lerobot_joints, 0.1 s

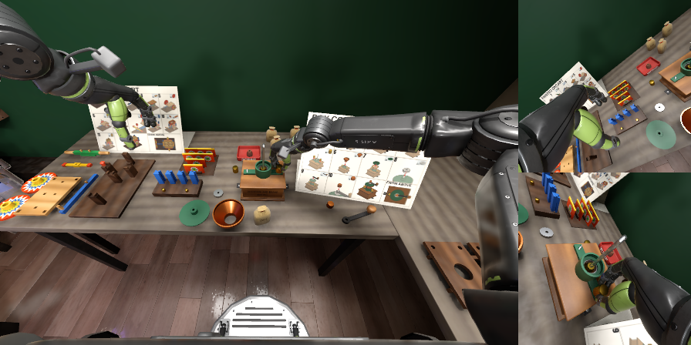R joints 103 32 -115 95 -100 37 -149, 551 -72 115, 0 -1 -100, 78 63 0, 17, tips 15 31 124, 23 62 125, 6 63 125, -10 40 64, -21 39 57. L joints 123 67 -95 114 85 -82 47, 458 288 323, 0 0 -100, -100 2 0, 75, tips 15 -2 125, 24 -92 125, 7 -92 126, -10 -40 66, -21 -39 60. Torso joints 370. Base. Head 0 47. Camera 103 1 559, 69 0 -73, 0 -100 0
{"right_j1.pos": 103.2, "right_j2.pos": 32.5, "right_j3.pos": -115.5, "right_j4.pos": 94.8, "right_j5.pos": -99.7, "right_j6.pos": 37.4, "right_j7.pos": -148.7, "right_grip.pos": 18, "right_thumb_x.pos": 15.4, "right_thumb_y.pos": 30.7, "right_thumb_z.pos": 124.2, "right_index_x.pos": 23.4, "right_index_y.pos": 62.4, "right_index_z.pos": 125.0, "right_middle_x.pos": 6.4, "right_middle_y.pos": 63.1, "right_middle_z.pos": 125.3, "right_ring_x.pos": -10.2, "right_ring_y.pos": 39.9, "right_ring_z.pos": 63.6, "right_little_x.pos": -20.8, "right_little_y.pos": 38.9, "right_little_z.pos": 57.4, "left_j1.pos": 123.4, "left_j2.pos": 67.3, "left_j3.pos": -95.5, "left_j4.pos": 114.4, "left_j5.pos": 85.2, "left_j6.pos": -82.1, "left_j7.pos": 46.7, "left_grip.pos": 78, "left_thumb_x.pos": 15.3, "left_thumb_y.pos": -1.7, "left_thumb_z.pos": 124.8, "left_index_x.pos": 23.6, "left_index_y.pos": -91.6, "left_index_z.pos": 125.3, "left_middle_x.pos": 6.8, "left_middle_y.pos": -91.6, "left_middle_z.pos": 125.7, "left_ring_x.pos": -9.9, "left_ring_y.pos": -40.1, "left_ring_z.pos": 65.9, "left_little_x.pos": -21.5, "left_little_y.pos": -38.7, "left_little_z.pos": 59.6, "t1.pos": 370.1, "forward.pos": 0.0, "left.pos": 0.0, "turn_left.pos": 0.0, "pan.pos": 0.2, "tilt.pos": 46.6}

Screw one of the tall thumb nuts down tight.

{"right_j1.pos": 103.4, "right_j2.pos": 32.3, "right_j3.pos": -115.7, "right_j4.pos": 95.2, "right_j5.pos": -101.3, "right_j6.pos": 38.0, "right_j7.pos": -145.8, "right_grip.pos": 2, "right_thumb_x.pos": 16.4, "right_thumb_y.pos": 42.7, "right_thumb_z.pos": 120.3, "right_index_x.pos": 22.5, "right_index_y.pos": 56.6, "right_index_z.pos": 123.3, "right_middle_x.pos": 6.4, "right_middle_y.pos": 56.3, "right_middle_z.pos": 122.5, "right_ring_x.pos": -10.2, "right_ring_y.pos": 40.3, "right_ring_z.pos": 61.5, "right_little_x.pos": -20.2, "right_little_y.pos": 39.2, "right_little_z.pos": 55.3, "left_j1.pos": 123.4, "left_j2.pos": 67.3, "left_j3.pos": -95.5, "left_j4.pos": 114.5, "left_j5.pos": 85.2, "left_j6.pos": -82.1, "left_j7.pos": 46.7, "left_grip.pos": 78, "left_thumb_x.pos": 15.4, "left_thumb_y.pos": -1.8, "left_thumb_z.pos": 124.8, "left_index_x.pos": 23.7, "left_index_y.pos": -91.6, "left_index_z.pos": 125.3, "left_middle_x.pos": 6.9, "left_middle_y.pos": -92.2, "left_middle_z.pos": 125.8, "left_ring_x.pos": -9.9, "left_ring_y.pos": -40.1, "left_ring_z.pos": 65.4, "left_little_x.pos": -21.2, "left_little_y.pos": -38.7, "left_little_z.pos": 59.7, "t1.pos": 370.2, "forward.pos": 0.1, "left.pos": 0.0, "turn_left.pos": 0.0, "pan.pos": 0.2, "tilt.pos": 46.6}
